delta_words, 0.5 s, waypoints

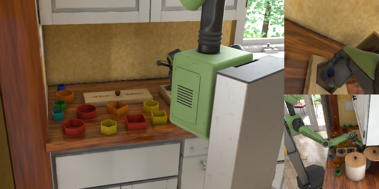R 180 663 1679, 1 100 2, 18 -2 98, 34, tips 15 22 125, 24 71 125, 7 71 125, -10 43 56. Base. Camera 710, 1 39 92, 100 -2 0

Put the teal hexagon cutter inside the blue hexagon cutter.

R right 0 open 6t500498500i500504500m500503500r500498509 B500500500
